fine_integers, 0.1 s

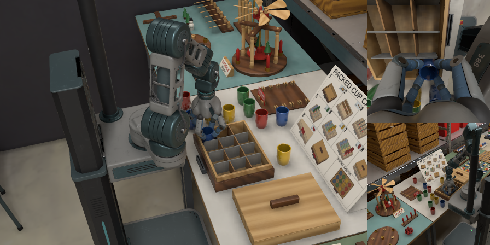R 267 26 82, -1 2 -100, -72 70 2, 41, tips 0 -30 157, 30 0 157, 0 30 158, -30 0 157. Base. Camera -40 -1197 1142, 14 77 -63, 97 -24 -7
26736,2600,8177,12234,-28874,-330,4067,0,-2990,15696,3023,0,15681,0,2977,15760,-2985,0,15727,0,0,0

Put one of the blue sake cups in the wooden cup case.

26829,2617,7850,12261,-28905,-338,2604,0,-2115,15350,1830,0,15195,0,1449,15125,-1615,0,15200,0,0,1
